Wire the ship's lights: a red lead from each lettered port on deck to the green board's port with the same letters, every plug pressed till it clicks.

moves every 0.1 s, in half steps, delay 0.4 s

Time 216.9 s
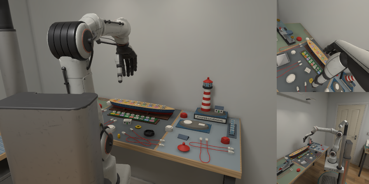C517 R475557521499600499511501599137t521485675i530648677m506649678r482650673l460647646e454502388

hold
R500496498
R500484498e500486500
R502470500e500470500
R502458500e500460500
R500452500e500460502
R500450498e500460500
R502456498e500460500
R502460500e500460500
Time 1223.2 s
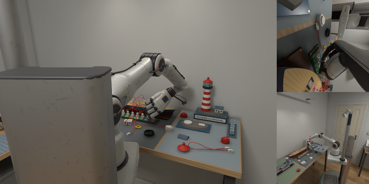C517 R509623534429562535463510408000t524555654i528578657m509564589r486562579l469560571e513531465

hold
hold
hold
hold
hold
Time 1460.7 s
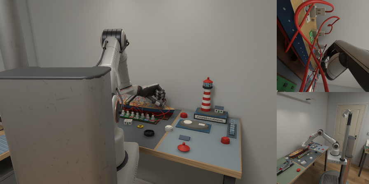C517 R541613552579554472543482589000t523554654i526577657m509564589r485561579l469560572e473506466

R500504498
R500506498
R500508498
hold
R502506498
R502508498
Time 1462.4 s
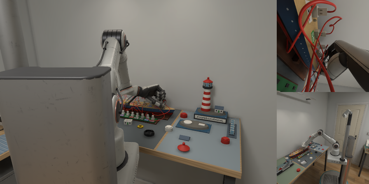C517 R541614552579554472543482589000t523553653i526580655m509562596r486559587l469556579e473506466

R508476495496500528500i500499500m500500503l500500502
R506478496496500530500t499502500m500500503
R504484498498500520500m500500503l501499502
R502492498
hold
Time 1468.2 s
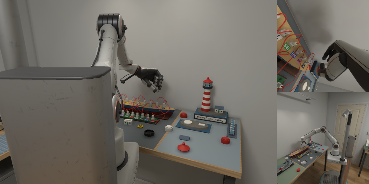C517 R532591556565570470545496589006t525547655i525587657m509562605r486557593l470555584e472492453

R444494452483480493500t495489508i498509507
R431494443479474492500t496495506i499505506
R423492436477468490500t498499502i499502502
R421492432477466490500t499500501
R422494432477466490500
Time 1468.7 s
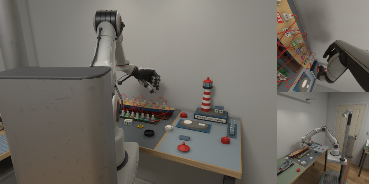C517 R526590551569566472538500593027t523533658i523600659m509562605r486557593l470555584e469488449

R433494439481472489500t503499500
R444496448483476491500
R457496459488482495500
R472496472492490499500
R487498485
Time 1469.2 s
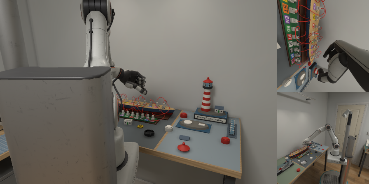C517 R506587535583554484508517598035t519528664i521606665m509562605r486557593l470555584e463478433

hold
hold
hold
R496506500496492502500t501503495i501497495
R492512501490482507500t502508491i502492492
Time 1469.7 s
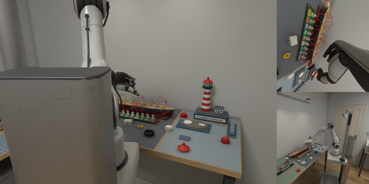C517 R496586526587548492494526596036t521527664i521606665m509562605r486557593l470555584e460474424

R492516499487470511500t502512492i502489493
R492518499485462517500i502490497
R492524499486454521500t501506499i501491499
R492526501488448523500
R492526499492448525500t501503500i501495500
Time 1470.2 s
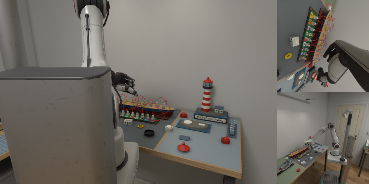C517 R495588527587550496488529595030t523531659i523601660m509562605r486557593l470555584e461473423

R492526499494448527500t500504500
R492528499500450526500t500498499i500498499
R494528502506450526500t500504498i501492497m500500497r500500498l501500498
R494530500510452525500t500503500i500499500m500500501r500500501l501500500
R494530500512456525500t500502501m500500501l500500501
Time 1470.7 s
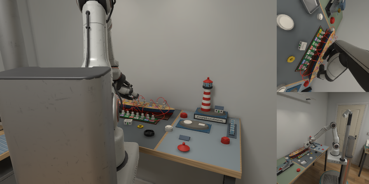C517 R491596529572565524444534576013t524541655i525589657m509562605r486557593l470555584e467470414

R494530498514462525500t501506499i501496499m500500499r499500499l500500499
R496526500516468521500t500501501i500501501m499500500r499500500l500500501
R496522500513476515500t500501501i499502501
R496520502509484511500m500500502r500500501l500500501
R501524514505492508500
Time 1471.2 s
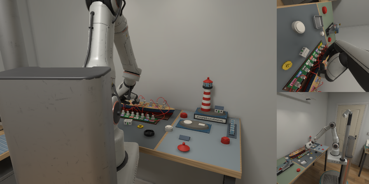C517 R486604531538575554411514543007t524545654i526585656m509562605r486557594l470555584e474472418

R506526526
R506522528
R506516520
R503508508
hold
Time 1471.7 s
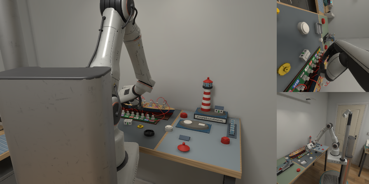C517 R484610534516572567403498525006t525547655i525586657m509562605r486557594l469555585e483477429

R500498498
hold
R500500500
R501506508
R503512518
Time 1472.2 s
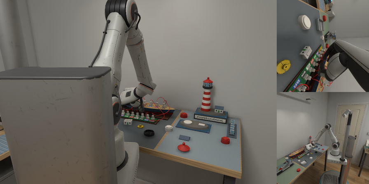C517 R485614539516573567403498525006t525547655i525586657m509562606r486557594l469555585e485480435

R506516522
R506518522
R506516520
R506514520
R505512516
R503510512
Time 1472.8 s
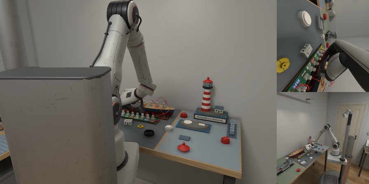C517 R486617542516573567403498525006t525547655i525586657m509562606r486557594l469555585e486483439

R502506506
R502502502
Rt500499500
hold
hold
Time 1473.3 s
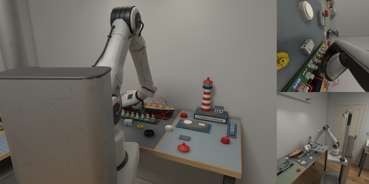C517 R487621547516573567403498525005t525548655i525586657m509562606r486557594l469555585e488487444

hold
R500500500t500505500i501495500
R500500502
Ri501495500
Rt500503500i501495500
Rt500503500i500495500
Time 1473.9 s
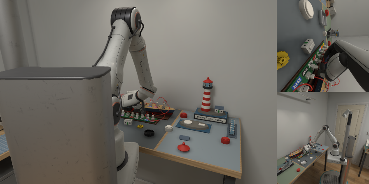C517 R487622548516573567403498525005t524548654i525586657m509562606r486557594l469555585e488487445

R500500498t500503500i500494500
R500502498t500504500i500499499
R502504498t500500499i500498499
R502508500t501507496i502491495m500500498r500500498l501500498
R500510500t502514493i503484492m500499495r500500496l501501496
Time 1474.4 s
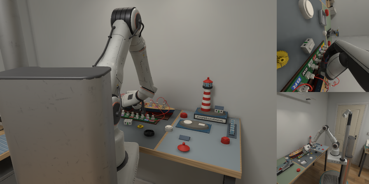C517 R487622548516572567403498525000t525553655i526578658m509562606r486557594l469555585e488488445

R500510498t503519490i504480488r500500496
R500514496t503519491m500500495r500500496l501501496
R500516496m500500495r500500496l501501497
R500518498r500501496l501501497
R500520498m500500496r500501496l500501497
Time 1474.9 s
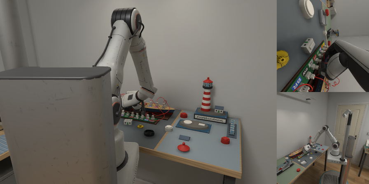C517 R487622548516572567403498525000t524553654i526578658m509561602r486557591l470556582e488488445

Rm500500496r500501496l500501497
hold
Rm500501496r500501496l500501497
hold
R500518496
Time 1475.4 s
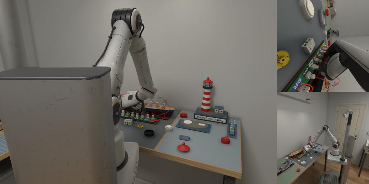C517 R487622548516572567403498525000t523554654i526578658m509561595r486558585l470558576e488488446

R498518496m500502498r499502499l500501499
R498520494
hold
R498520494
R498520494
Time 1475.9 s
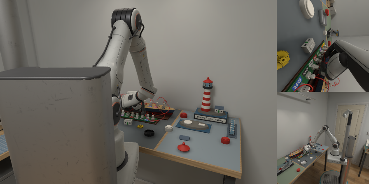C517 R487622548516572567403498525000t523554654i526578658m509563590r486559580l469559573e488488446

hold
hold
R500510496t504517491i503483490m500499501l501499501
R500502496t503508496i502493495m500498507r500498503l502497503
R500502496t501498499i498503498m499501510r500497509l501497509
R500504494t500494500i495508499m499499513r500498512l501497510
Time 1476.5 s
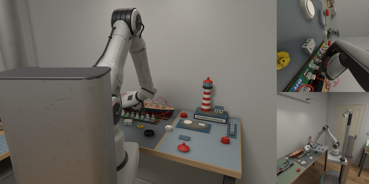C517 R487623548516572567403498525000t523553655i526578657m509564589r486560580l469560572e488488446

Rt501493500i498509500m500499510
Rt501494501i498506501r500500503l501499503
R500498496t501496500i499502500m500500502r500500502l500500501
R502494496i499500501l500500501
R502492498
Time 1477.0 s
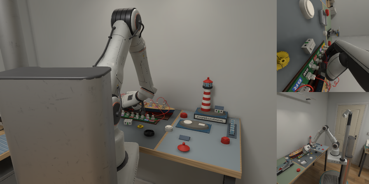C517 R487623548516573567403498525002t524550654i526584656m509562602r486557591l470556582e488488445

R502492498t501498501i500499500
Rt501499501
Rt501500501
hold
Rt500501500
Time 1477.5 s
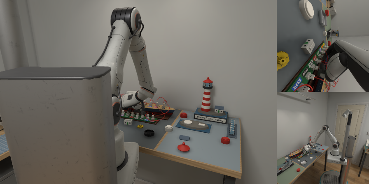C517 R487622548516573567403498525008t524546654i525587657m509562605r486557594l469555585e488488445

R500498498t500503500i500498500
R497492490t500504498i501496498m500500499r500500499l501500499
R496484480t499502500i500498500m499500500r500499500l501500500
R496478472500502500500t500504498i501495498m500500499r500500499l501500499
R496476470500506500500t501509496i502491496m500500496r500500496l500501497
R506480469500514500500t500499501i500501501m500500501r500500501l500500501
R518488471500520500500r500500502l500500502
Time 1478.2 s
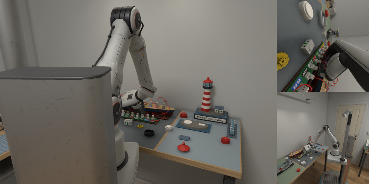C517 R487621547516572567403498525004t525549654i526584656m509562605r486557593l470555584e488487444

R527500480500520500500
R531508492500518500500i499502500
R525516508500510500500
R520520521500504498500
R514518523500502498500
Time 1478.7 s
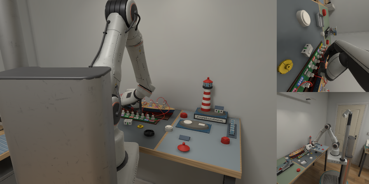C517 R489616539524572565407498536002t524549655i526584657m509562605r486557594l470555585e485481436

R509514517
R503506508
R500500502
hold
hold
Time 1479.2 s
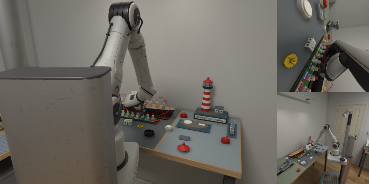C517 R495621543528573563410498543004t524548655i525585657m509562606r486557594l470556585e487484439

R502500498t500506499i500495500
R504500498
Rt500505500i501495500
Rt500503500i501495500
Ri501495500
Rt500503500i500499500
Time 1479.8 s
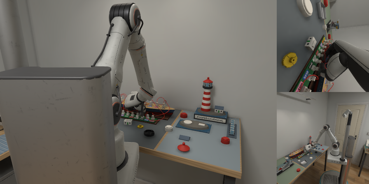C517 R495622543529572563410498543002t524550655i525584657m509562606r486557594l470556585e487485441

R502502498t500502498i500496497l501500499
R502504498t501510495i502488494m500500496r500501496l501500497
R500506500t502516491i503482490r500500496l501500496
R500510500t503518491i504480489m500500495r500500496l501501496
R502514498t503518490m500500495r500500496l501501496
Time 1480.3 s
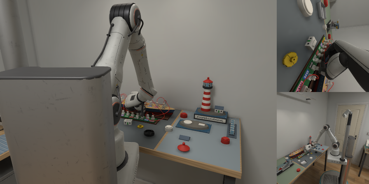C517 R496622543529572563410498543000t524555655i526580658m509561605r486557594l470556585e488485441

R502518496i499480487r500500496
R502516500m500500496r500501496l500501497
R502518500t506518491m500500496r500501496l500501497
R502518500m500500496r500501496l500501497
Rm500500496r499501496l500501497
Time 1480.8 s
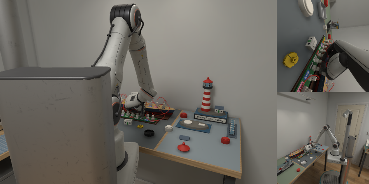C517 R496622543528572563410498543000t521555654i526580658m509562598r486557588l470557579e488485442

Rm500501496l500501497
Rr499502498
Rm500502498r500502498
R500518498
R500520498
